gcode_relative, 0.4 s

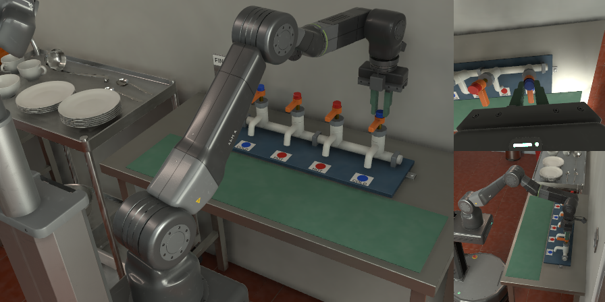R 732 -181 163, 0 0 -100, 0 -100 0, 20. Base. Camera -482 -611 894, 66 51 -55, 56 -82 -9

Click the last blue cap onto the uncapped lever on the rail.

G91 G1 X-0.7 Y1.3 Z-13.3 A0.0 B0.0 C0.0 S9.4
